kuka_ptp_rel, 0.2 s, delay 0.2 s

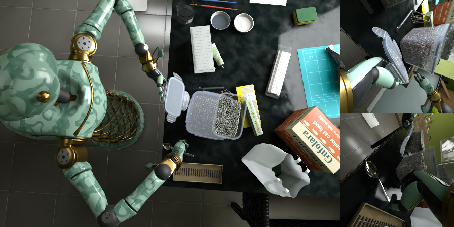R joints 106 54 68 106 -88 -42 -31, 448 -156 45, 34 -20 -92, 28 96 -10, 9, tips 14 24 90, 14 55 92, 6 37 62. L joints 66 74 83 133 -163 -2 -158, 353 57 85, 22 -94 27, -46 14 88, 0, tips 9 -36 103, 17 -43 102, 0 -46 105. Torso joints 530. Camera 400 -117 1083, -2 11 -99, 100 6 -1

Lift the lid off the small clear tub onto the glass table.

R: PTP_REL {A1 0.03, A2 0.04, A3 -0.01, A4 0.08, A5 -0.04, A6 0.00, A7 0.05}
R: GRIP(9.6)
L: PTP_REL {A1 12.37, A2 -3.50, A3 -13.62, A4 -0.13, A5 5.86, A6 -0.32, A7 1.28}
L: SET_thumb({thumb_x 1.9, thumb_y -0.2, thumb_z -0.4})
L: SET_index({index_x -0.3, index_y -1.1, index_z 1.4})
